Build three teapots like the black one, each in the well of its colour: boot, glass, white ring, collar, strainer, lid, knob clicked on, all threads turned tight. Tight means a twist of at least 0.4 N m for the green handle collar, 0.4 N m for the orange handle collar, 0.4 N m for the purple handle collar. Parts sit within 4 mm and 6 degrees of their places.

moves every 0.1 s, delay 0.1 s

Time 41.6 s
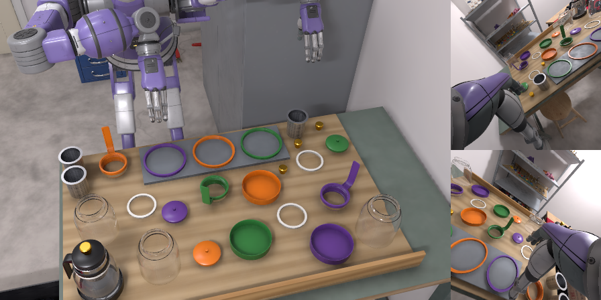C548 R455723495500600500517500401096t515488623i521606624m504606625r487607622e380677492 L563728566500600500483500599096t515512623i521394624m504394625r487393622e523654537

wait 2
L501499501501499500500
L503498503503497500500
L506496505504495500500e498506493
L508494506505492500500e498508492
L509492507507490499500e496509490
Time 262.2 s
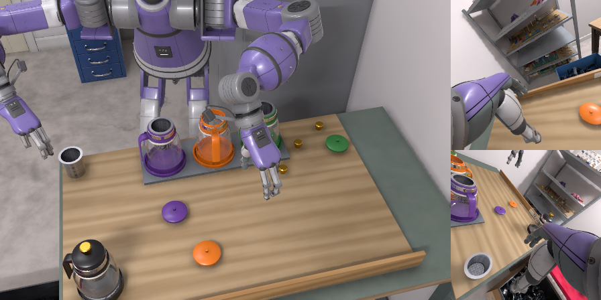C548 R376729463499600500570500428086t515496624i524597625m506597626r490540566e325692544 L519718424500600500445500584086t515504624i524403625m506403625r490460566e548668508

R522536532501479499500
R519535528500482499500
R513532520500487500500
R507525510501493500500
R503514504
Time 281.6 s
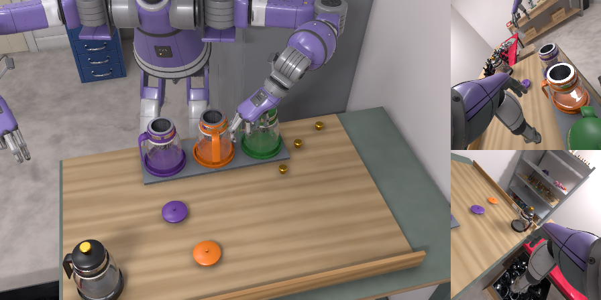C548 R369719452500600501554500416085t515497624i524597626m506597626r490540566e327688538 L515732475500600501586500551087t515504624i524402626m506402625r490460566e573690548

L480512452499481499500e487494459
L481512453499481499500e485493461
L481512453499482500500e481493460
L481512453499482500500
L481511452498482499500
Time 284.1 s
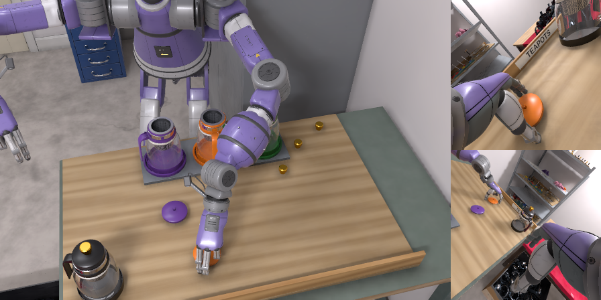C548 R369719452500600501554500416085t515497624i524597626m506597626r490540566e327688538 L488774408500600500516500599087t515504624i524402626m506402625r490460566e530702493

hold
Lt500496500i500502500m500503500
Lt500494500i500504500m500505500
Lt500494500i500504500m500505500
Lt500494500i500504500m500505500
Lt500494500i500504500m500505500
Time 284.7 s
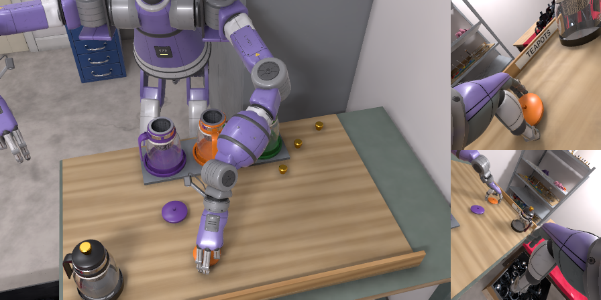C548 R369719452500600500554500416085t515497624i524597626m506597626r490540566e327688537 L488774408500600500516500599077t515499624i524406626m506407625r490460566e529701492

Lt500494500i500504500m500505500
Lt500495500i500504500m500505500
Lt500500501i500504500m501500500
Lt500498500i499500500m500501500
Lt500492500i500501500m500503500r500500499
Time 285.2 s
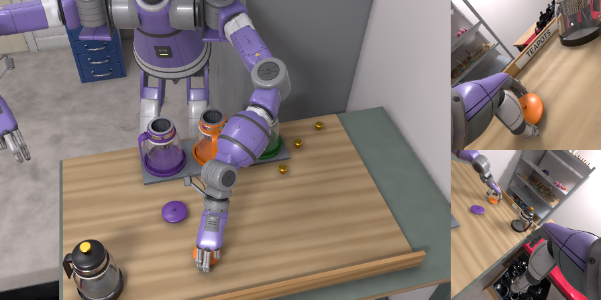C548 R369719452500600501554500416085t515497624i524597626m506597626r490540566e327688537 L488774408500600500516500599069t515495625i524411626m507411625r490460566e529701492

L500498500t501488499i500502500m500504499r500500497
L500489501t500490500i500504500m500505499
L500478504500502500500m500506499r500500497
L500470515500507500500i499505500r500500497
L501467528500512500500r500500497
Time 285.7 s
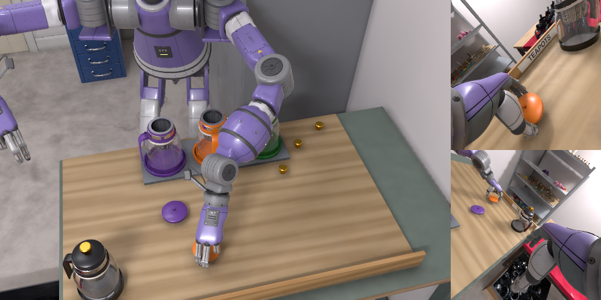C548 R369719452500600501554500416085t515497624i524597626m506597626r490540566e327688537 L488768409500600500519500598067t515493624i524411625m506411625r490460562e531699493

L501468538500517500500r500500497
L501472544500520500500e535482525
L501474546501522500500m500505500r500499497
L501474546501523500500
L501474546501524501500
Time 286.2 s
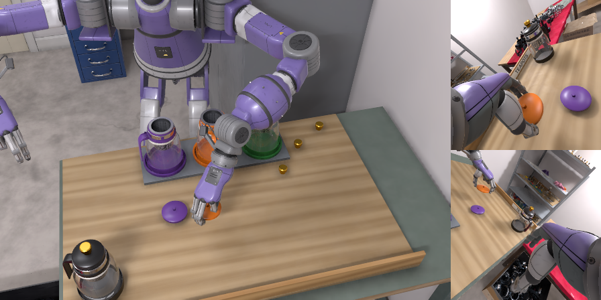C548 R369719452500600501554500416085t515497624i524597626m506597626r490540566e327688537 L489752431500600499551501586067t515493624i524411625m506411625r490459558e549689505

L501474546501525501500r500499499
L501474546501526500500e520493526
L501474545501527500500
L500474545501526500500r500499499
L501474546501526500500
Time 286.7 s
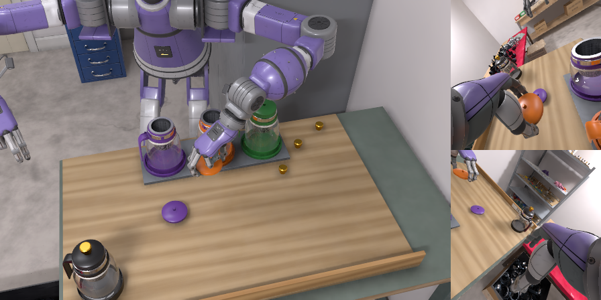C548 R369719452500600500554500416085t515497624i524597626m506597626r490540566e327688538 L489739453500600498582501557067t515493624i524411625m506411625r490458556e561686519

L501474545501525500500
L501474547501525500500
L501476547502524500500
Re500500499 L501479547502522500500e507495516
L501492544501519500500e507497517
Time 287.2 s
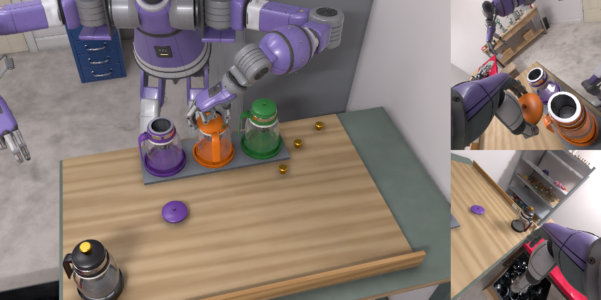C548 R369719452500600501554500416085t515497624i524597626m506597626r490540566e327688537 L490724481500600499599500510067t515493624i524411625m506411625r490457555e567685530

L501506541501517500500
L500517528501511500500
L500521512501506500500
L500514503501503500500
hold
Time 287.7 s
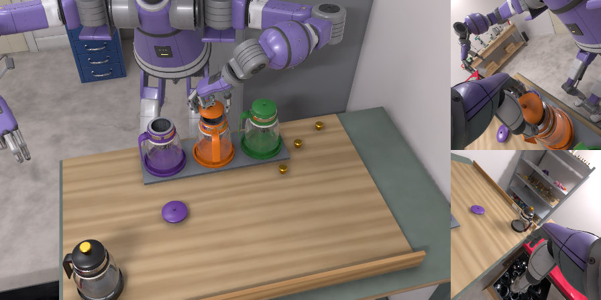C548 R369719452500600501554500416085t515497624i524597626m506597626r490540566e327688537 L490729496500600500599500488067t515493624i524411625m506411625r490457555e570687537

hold
L500500500
L500501500
L501505500
L503509500500500499500
L502510500
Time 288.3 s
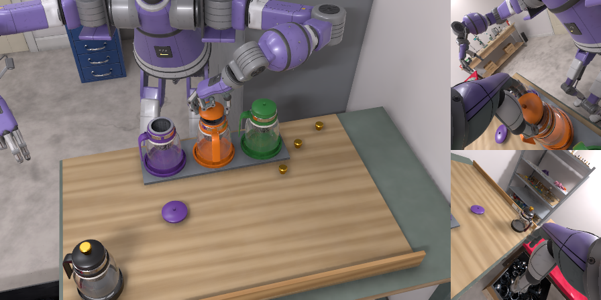C548 R369719452500600501554500416085t515497624i524597626m506597626r490540566e327688537 L490731496500600500599500488067t515493624i524411625m506411625r490457555e570687537

L501508500
L500507500
L500507500
hold
hold
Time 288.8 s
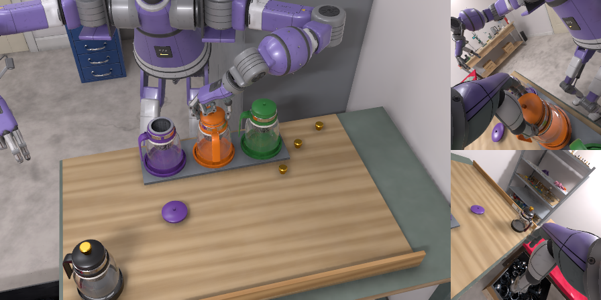C548 R369719452500600501554500416085t515497624i524597626m506597626r490540566e327688537 L491735496501600500599499488067t515493624i524411625m506411625r490457555e570689537

hold
Rm500501500 Lt500495500i500502500m500502500
Lt499500500i500501500m500501500
Lt500501500i500499500m500499500
Lt500501500i500498500m500498500
Lt500502500i500497500m500497500
Lt500503500i500497500m500497500
Lt500509500i500493500m500492500r500501504
Lm500494500r500501505
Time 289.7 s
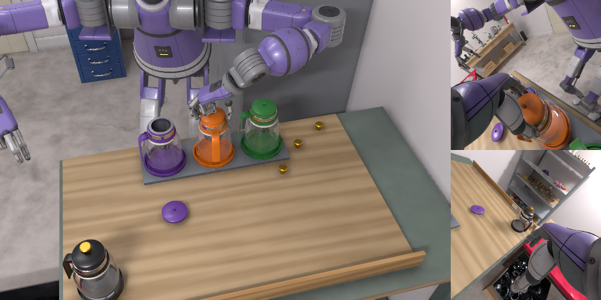C548 R369719452500600501554500416086t515497624i524597626m506597626r490540566e327688537 L491735496501600500599499488075t515497624i524407625m506408625r490457556e570689537

Lr500501506
Lr500501505
R505502499 L500494500r500501505
R514506498500499500500 L500483500
R526511497 L505471499500497500500r500501502
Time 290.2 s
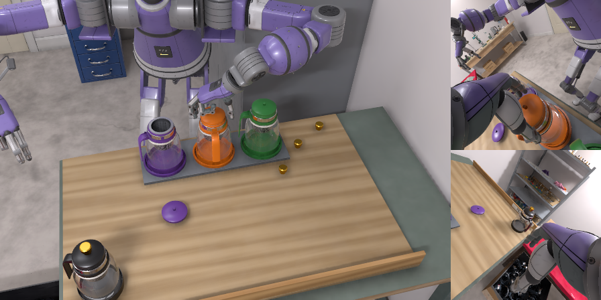C548 R371720452500600500554500416086t515497624i524597626m506597626r490540566e327688537 L491733496501600500599499488087t515504624i524402625m506402625r490459565e570688537

R536514496500498500500 L514463499500493500500
R543517495 L527464498500488500500
R545518495500498500500e512501477 L541475497500484500500
R546519495500497500500e513501477 L549486497500482500500
R546519495499497500500e515503476 L553495497500480500500
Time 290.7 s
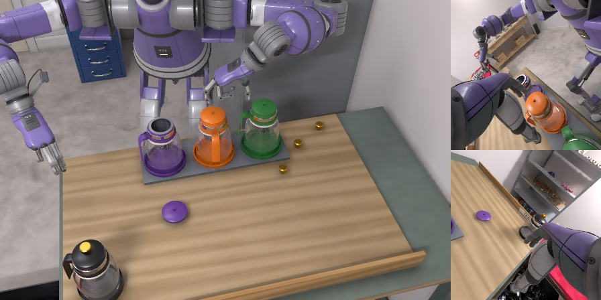C548 R389727450500600501557501418086t515497624i524597626m506597626r490540566e332689528 L502718495501600499600499505087t515504624i524402625m506402625r490460566e573687547

R545519495499497500500 L553500496501479500500
R545518495500497500500 L552502496501479500500e502511532
R545519494500498500500 L552503496500479500500e500511529
R547519494500498499500e514505483 L554503496500478499500e499511525
R546518495499497499500e528505474 L553502496500479499500
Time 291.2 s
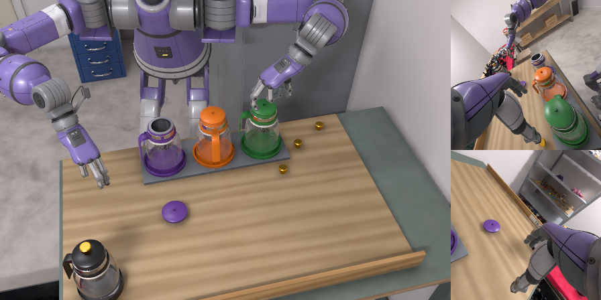C548 R417739446500600500561501421086t515497624i524597626m506597626r490540566e342693513 L534717493499600500588500547087t515504624i524402625m506402625r490460566e574693567

R547520494500497500500 L553502496500480499500
R546520494500497500500 L552503496500481499500
R546518494500497500500 L552502496500482500500
R545518495499498500500 L544502497500486500500
R545519495499498500500e538509481 L534501498500490499500
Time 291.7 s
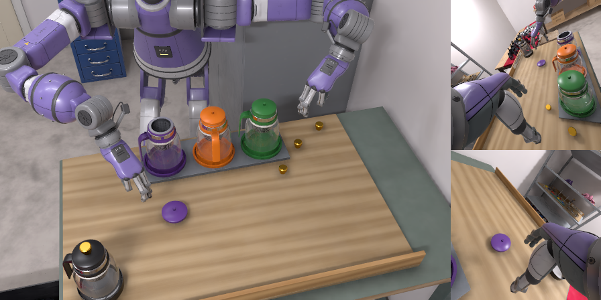C548 R443749443500600501566501425086t515497624i524597626m506597626r490540566e359697500 L563718491499600500566500575087t515504624i524402625m506402625r490460566e574696575

R542519495500498500500e536508485 L522501498500495499500
R540521495500498499500e535511488 L510500499500498499500
R531522496499498499500
R518521498499499500500
R509516500 L499500500
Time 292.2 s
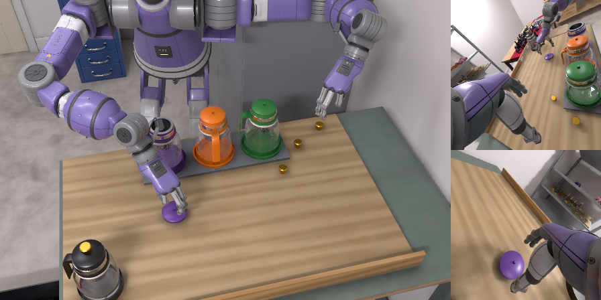C548 R462759441500600500568500427086t515497624i524597626m506597626r490540566e378703492 L571719490500600501560500580087t515504624i524402625m506402625r490460566e574695575

R503507500
hold
hold
hold
R499513499
R499525499
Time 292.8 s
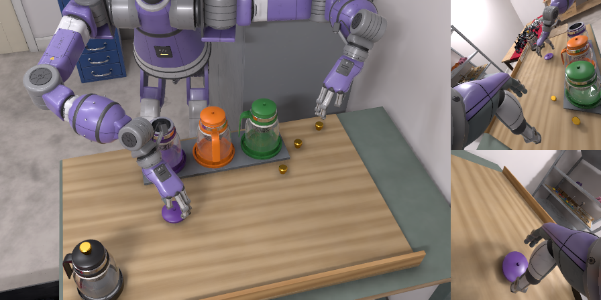C548 R464763441500600500569500427086t515497624i524597626m506597626r490540566e381706492 L571719490500600500560500580087t515504624i524402625m506402625r490460566e574695575

R500525500
R500519500
R500510500
hold
hold
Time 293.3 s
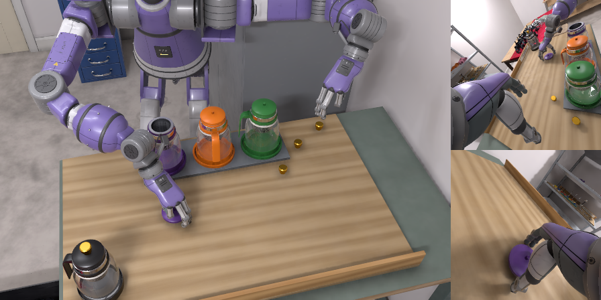C548 R464774440500600500569500427086t515497624i524597626m506597626r490540566e382712493 L571719490500600500560500580087t515504624i524402625m506402625r490460566e574695575

R500500500t500503500i500498500m500498500
Rt500505500i500496500m500496500
Rt500505500i500496500m500496500
Rt500505500i500496500m500496500
Rt500505500i500496500m500496500
Rt500505500i500496500m500495500
Rt500504500i500496500m500495500
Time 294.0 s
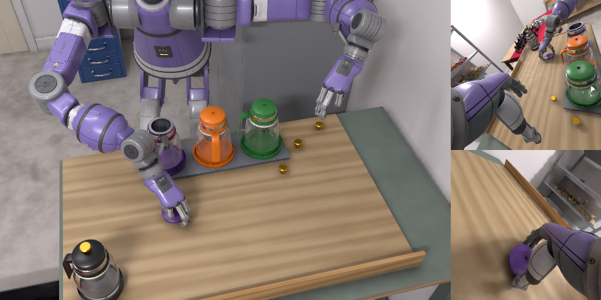C548 R464774440500600500569500427072t515504624i524591626m506592626r490540566e382712493 L571719490500600500560500580087t515504624i524402625m506402625r490460566e574695575

Rt499500500i500496500m500495500
Rt500501500i499500500m500500499
Rt500507500i499499500m500499499r500500499
R500498500t501511500i500498500m500498499r500500497
R500490500i500497500m500496500
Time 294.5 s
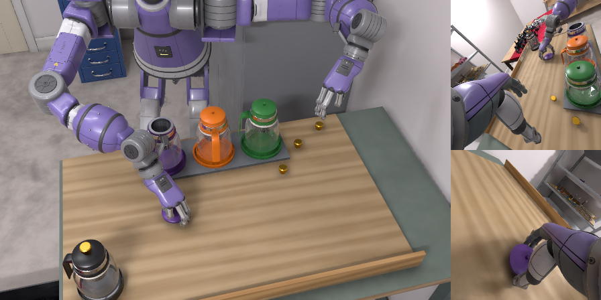C548 R464774440500600500569500427068t515506624i523588626m506589625r490540566e382712493 L571719490500600500560500580087t515504624i524402625m506402625r490460566e574695575

R500479500i500495500m500494500r500500497e497486497
R499467501500499500500t500508500r500500497e494479497
R499458503e493476497
R499454506500498500500t500509500r500500497e492476498
R498453509500497500500e491475499
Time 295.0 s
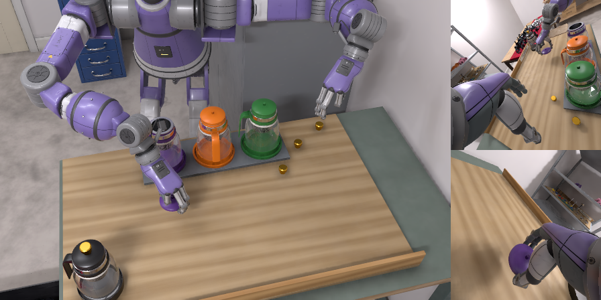C548 R464758441500600500569500428066t515507624i524588625m506588625r490540561e380704492 L571719490500600500560500580087t515504624i524402625m506402625r490460566e574695575

R497453513501495500500r500501497
R496456518501493500500
R494460525500490500500
R493464532500486500500r500501499
R492474538501482500500
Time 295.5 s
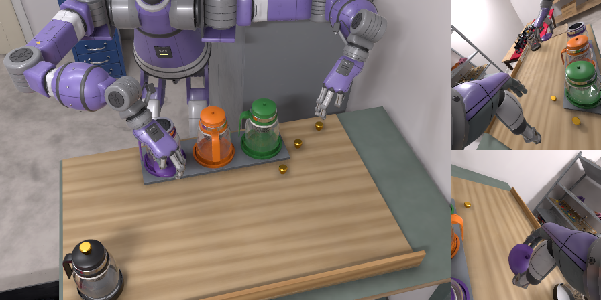C548 R461734452500600499579499438066t515507624i524588625m506588625r490541557e373692493 L571719490500600500560500580087t515504624i524402625m506402625r490460566e574695575

R491482543501479500500e480493509
R490488547500478500500r500501499e480494510
R490493546500478500500
R490497546501479500500
R491501542501483500500
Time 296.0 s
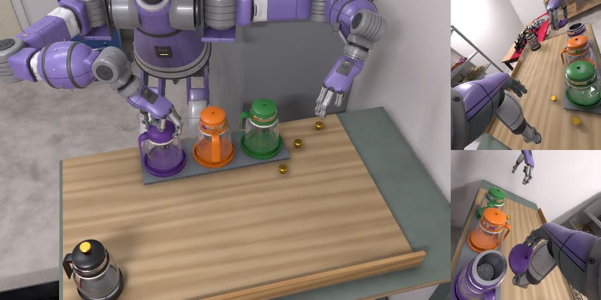C548 R456726476500600499596499473066t515507624i524588625m506588625r490543556e362688498 L571719490500600500560500580087t515504624i524402625m506402625r490460566e574695575

R493508530501489500500
R496514518501494500500
R499510507
R500504502
hold
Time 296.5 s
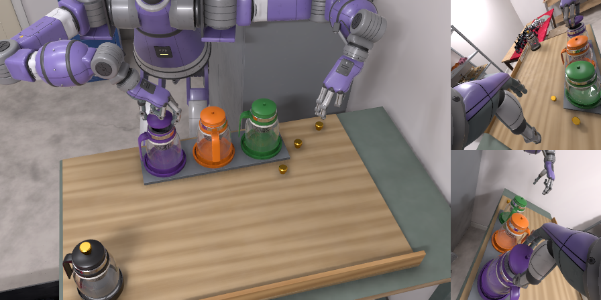C548 R454729487501600499599499488066t515507624i524588625m506588625r490543556e357692501 L571719490500600500560500580087t515504624i524402625m506402625r490460566e574695575

hold
R500505500501500501500
R500509500
R501510500500500501500
R500509500
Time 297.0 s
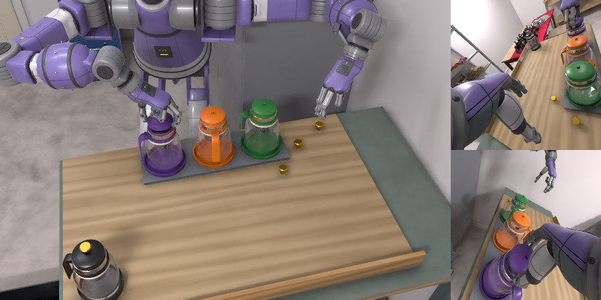C548 R454732488500600501599500488066t515507624i524588625m506588625r490543556e357693501 L571719490500600500560500580087t515504624i524402625m506402625r490460566e574695575

R499507500e498500501
R497504500
R498503500
hold
R500501500
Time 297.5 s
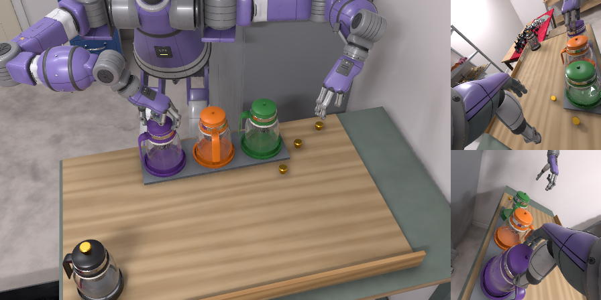C548 R453735488499600500599501488066t515507624i524588625m506588625r490543556e357694501 L571719490500600500560500580087t515504624i524402625m506402625r490460566e574696575

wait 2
Rt499504500i500498500m500498500 Lt500494500i500506500m500506500
Rt500499500i500500501m500499500 Lt500489500i500512500m500511500
Ri500501500m500501500 Lt500488500i500512500m500512500
Rt500499500i500502500m500502500 Lt500489500i500512500m500512500
Rt500498500i500502500m500503500 Lt500489500i500512500m500512500
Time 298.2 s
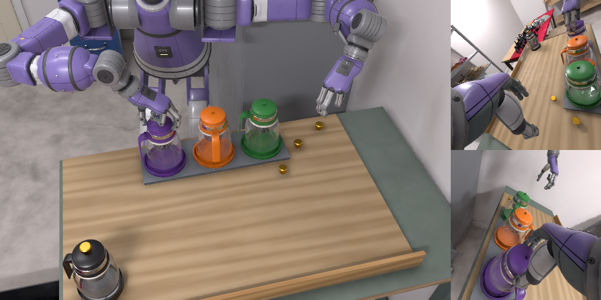C548 R453735488499600500599501488069t515505624i524589626m506590625r490543556e357694501 L571719490500600500560500580063t515493624i524415625m506414625r490460566e574696575

Rt500497500i500503500m500503500 Lt500490500i500505500m500506500
Rt500491500i500507500m500507500r500498504 Lt500497500i500505500m500505500
Rr500499505 Lt500498500m500503500
Rt500495500r500499505 Lt501500500i500501500m500501500
Rr500499505 Lt501494499i500503499m500503499r500500499
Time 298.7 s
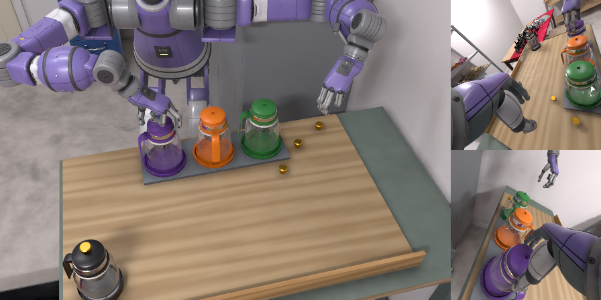C548 R453735488499600500599501488086t515496624i524597626m506597625r490542560e357694501 L571719490500600500560500580043t515483625i524425625m506425625r490460566e574696575

Rr500499505 Lt500500499i500501500m500501500r500499500
Rr500499504 Lt500496500i500502500m500502500
R500495500 L500505504499505500500t500500501i500499501m500500501r500500501
R500484500 L501513511499514500500t500497500i500501500m500501500r500501500
R492476497500502500500 L503519517500521500500t500501500i500499500m500499500
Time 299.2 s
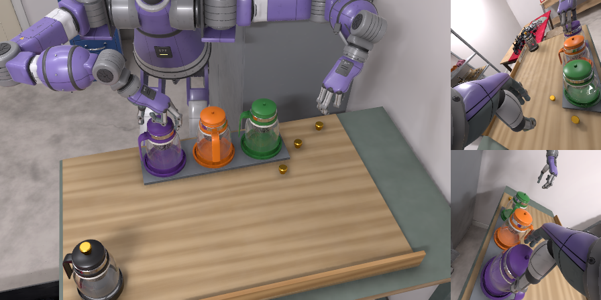C548 R453734488499600500599501488087t515496625i524597626m506598625r490540566e357694501 L571720492500600500565500576038t515480624i524426626m506427625r490460566e573696575

R478475491500506500500 L503521519500526500500
R466480485500509500500 L502521519500528500500
R457489482500511500500 L502520518501529500500
R454495480500513500500e469496529 L502518516501529500500
R453496480500514500500 L502518515500528500500e501501490
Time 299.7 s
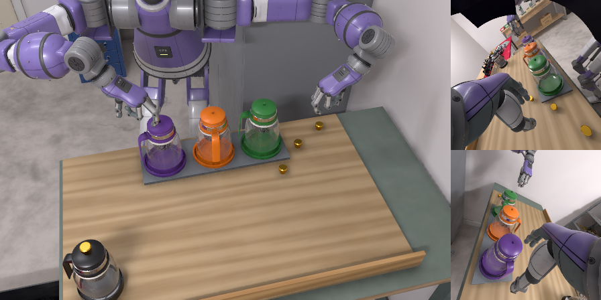C548 R437724481500600500596500473087t515496625i524597626m506598625r490540566e347690509 L572732502500600500594500535040t515480624i524426625m506426625r490460566e573696575

R453496480500515501500 L503518515500528500500e501501490
R454497480500515501500 L503517515500528500500e501500491
R454496480500516500500 L502516514500528500500
R454497481500516500500 L502517515500528499500
R454496480499516501500 L502517515500528499500
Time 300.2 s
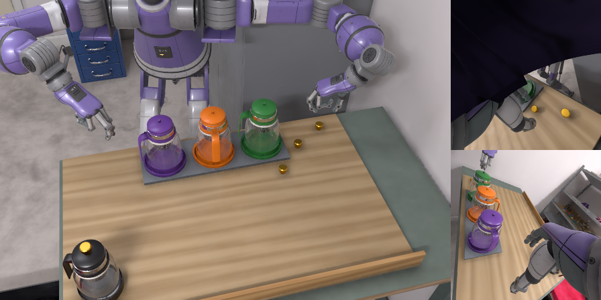C548 R414722471500600501586500449087t515496625i524597626m506598625r490540566e334689524 L573740509499600500599500487040t515480624i524426625m506426625r490460566e574696570

R454496480500515501500 L502517515500528500500
R453496480500515500500 L502518516500529500500
R454497480500514500500 L502519517500528500500
R454497480500514501500e494497513 L502522517500528500500
R455497481500512501500 L503525517500528500500
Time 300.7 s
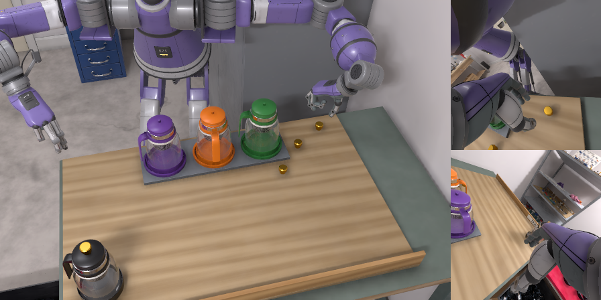C548 R386719459500600501566500425087t515496625i524597626m506598625r490540566e328690534 L575751519500600499575500434040t515480624i524426625m506426625r490460566e574695569

R461497484499509500500 L502526515500525500500e499503502
R471498488499507500500 L501525511500519500500
R482498492500505501500 L501519506500511500500
R492499496500502501500 L501510503500505500500
R499500499
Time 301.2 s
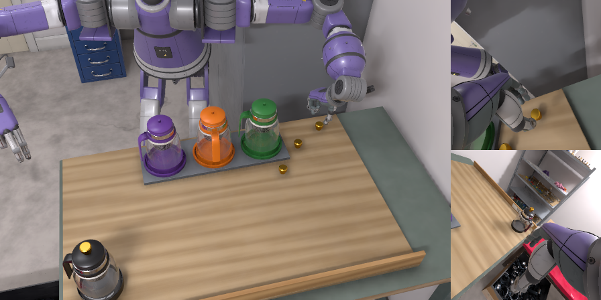C548 R369718452500600500554501416087t515496625i524597626m506598625r490540566e327689537 L575764525499600500548500412040t515480624i524426625m506426625r490460566e574695569

hold
hold
L500510499500500499500
L501520499
L501521500501500499500
L500516500
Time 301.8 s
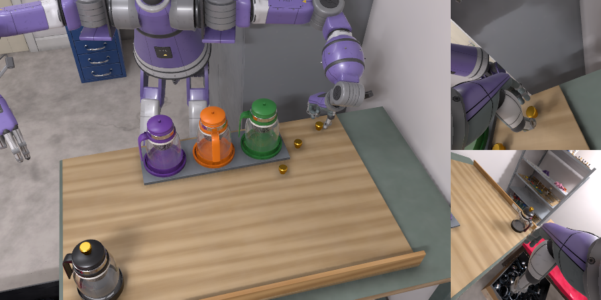C548 R369718452499600500555500416087t515496625i524597626m506598625r490540566e327689537 L576769525500600500547500412040t515480624i524426625m506426625r490460566e574695568

L500508500
hold
L500500500
hold
Lt500497500i500503500m500503500
Lt500495500i500505500m500505500
Li500505500m500505500
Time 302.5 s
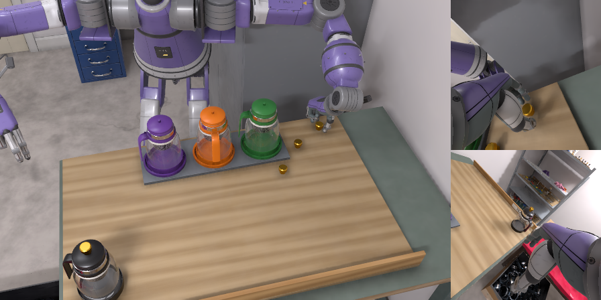C548 R369718452499600500555500416087t515496625i524597626m506598625r490540566e327689537 L576772525501600500547500412038t515480624i524426625m506426625r490460566e574695566

Lt500496500i500505500m500505500
Lt500496500i500505500m500505500
Li500505500m500505500
Lt500496500i500505500m500505500
Lt499496500i500505500m500505500
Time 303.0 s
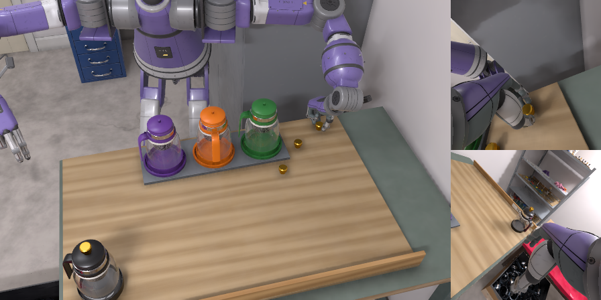C548 R369718452499600500555500416087t515496625i524597626m506598625r490540566e327689537 L576772525501600500547500412025t515474624i524434625m506434625r490460566e574695566

Lt499501500i500505500m500500499
Lt500496499i500501499m500502499
Lt501491498i499502499m500504499r500499499
Lt501489498m500504499r500500497
L500498500t501491498i499503499
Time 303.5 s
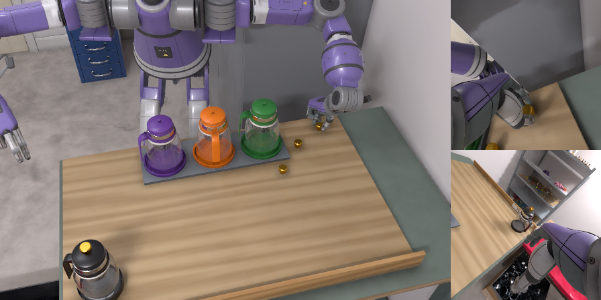C548 R369718452499600500555500416087t515496625i524597626m506598625r490540566e327689537 L576772525501600500547500412020t515473624i524438625m506437625r490460565e574695566

L499489500500499500500i499505499m500505498r500500497
L497478499500497500500r500500497
L489468496500490500500t501491498r500500497
L481461492500484500500r500500497e498503510
L474459489500478500500t501489497m500506498r500499497
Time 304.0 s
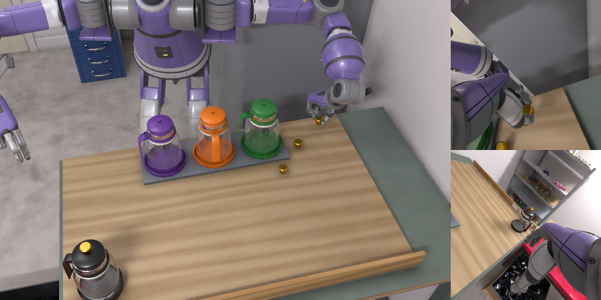C548 R369718452499600500555500416087t515496625i524597626m506598625r490540566e327689537 L574763524501600500553500415020t515472624i523438626m506437625r490460560e574695569

L470462488500474501500t501488497i499506498
L469464488501472501500r500499498
L469464487501471501500m499507497r500499499
L471466487500471501500r500499499
L471467488500470501500
